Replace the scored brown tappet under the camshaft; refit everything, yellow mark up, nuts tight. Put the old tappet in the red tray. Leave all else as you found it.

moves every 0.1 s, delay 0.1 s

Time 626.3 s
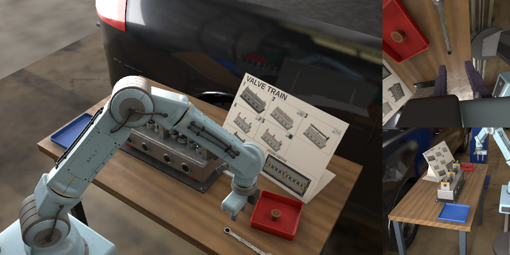C540 R535726428500600500438500422033e466631431

done
